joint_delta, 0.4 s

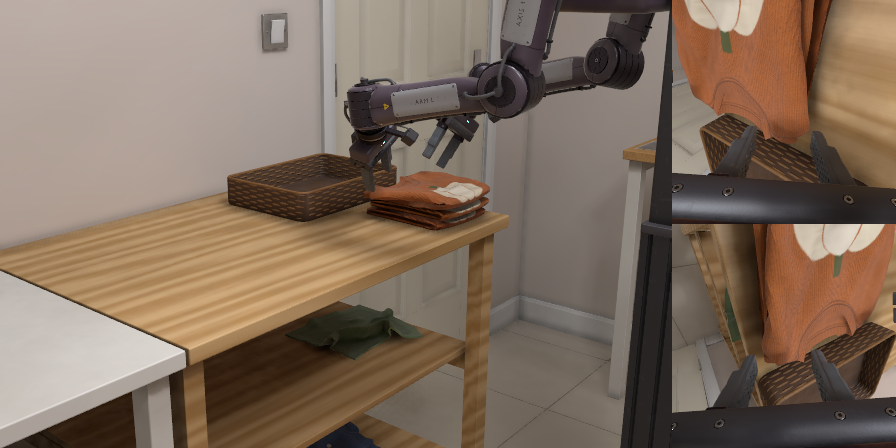R joints 7 -10 21 78 -58 -65 39, 508 -117 923, 26 48 -84, -1 87 50, 55. L joints 7 -2 8 77 -58 -56 53, 507 94 920, 26 -49 -83, -1 86 -51, 55. Torso joints 948. Base. Camera -591 1471 1341, 63 -72 -29, -75 -66 -1

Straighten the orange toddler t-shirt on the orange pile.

R496513479477535527480500 L499507485477532521476500 B500500500
